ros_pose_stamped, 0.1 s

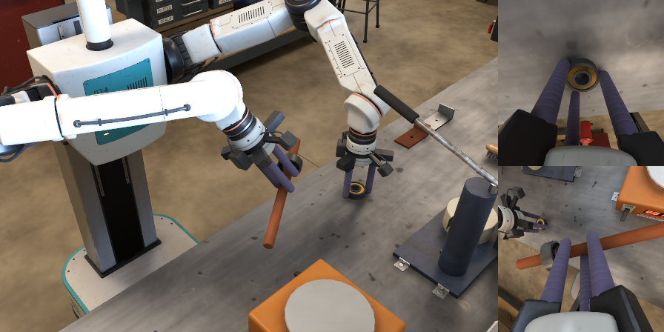R 670 67 199, 37 42 -83, 85 -51 12, 31. L 655 334 14, 1 0 -100, 7 -100 0, 54. Camera 1206 -501 865, -59 51 -63, 66 75 -1
right_pose: {position: {x: 0.6705, y: 0.0673, z: 0.1990}, orientation: {x: -0.824, y: -0.485, z: -0.279, w: 0.090}}
right_gripper: {position: 0.0307}
left_pose: {position: {x: 0.6548, y: 0.3342, z: 0.0137}, orientation: {x: 0.999, y: 0.034, z: 0.003, w: 0.002}}
left_gripper: {position: 0.0544}

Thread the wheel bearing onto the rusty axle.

right_pose: {position: {x: 0.6699, y: 0.0669, z: 0.2014}, orientation: {x: -0.823, y: -0.485, z: -0.280, w: 0.090}}
right_gripper: {position: 0.0000}
left_pose: {position: {x: 0.6532, y: 0.3337, z: 0.0133}, orientation: {x: 0.999, y: 0.034, z: -0.002, w: 0.002}}
left_gripper: {position: 0.0504}
